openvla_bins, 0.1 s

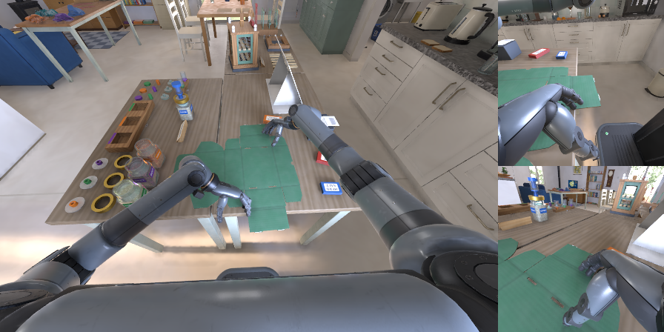R 102 -142 825, -46 68 57, -33 -73 60, 83, tips 17 -3 124, 28 96 125, 6 97 125, -17 99 120. L -53 172 586, 7 93 37, -94 19 -29, 83, tips 17 3 124, 28 -96 125, 6 -97 124, -17 -95 121. Base. Head -2 53. Camera 1429, 0 -60 -80

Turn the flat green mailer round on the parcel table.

129 128 128 128 128 128 219 128 128 128 128 128 128 128 128 128 128 127 129 128 128 128 128 128 128 220 128 128 128 128 128 128 128 128 128 128 128 128 128 128 128 128 128
